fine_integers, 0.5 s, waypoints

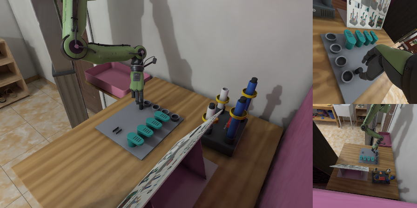R 215 -392 76, 4 8 -100, -44 -89 -8, 33, tips 15 23 124, 24 71 126, 6 71 126, -10 40 66. Base. Camera -30 -1159 662, 31 73 -61, 92 -39 0
21522,-39154,7645,-29794,6920,-294,3288,1462,2316,12443,2398,7092,12567,587,7117,12581,-989,4037,6604,0,0,0

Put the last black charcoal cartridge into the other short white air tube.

21589,-39087,4756,-29216,9028,-415,3339,1471,2325,12444,2396,7098,12565,585,7123,12577,-990,4030,6539,2,0,-2
